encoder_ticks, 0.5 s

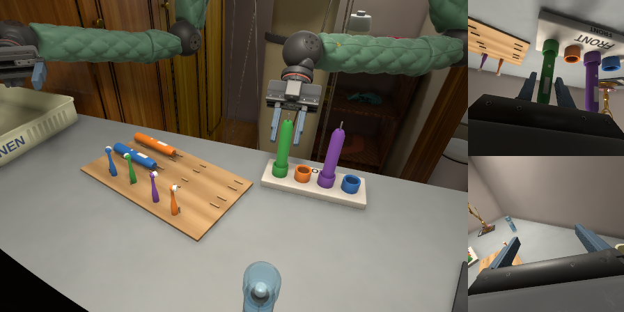R joints 13 3 6 89 78 -66 107, 837 -161 217, 55 83 -14, 83 -55 0, 110. L joints -18 31 -26 127 -24 -70 61, 511 260 106, 70 24 -67, -31 95 2, 37. Torso joints 945. Camera 1000 456 419, -68 -45 -58, -57 82 3
2195,2087,2117,3064,2931,1303,3267,110,1848,2402,1748,3490,1779,1250,2744,37,945

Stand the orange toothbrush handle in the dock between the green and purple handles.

2194,2088,2117,3066,2931,1302,3268,110,1826,2390,1748,3528,1790,1218,2746,37,945
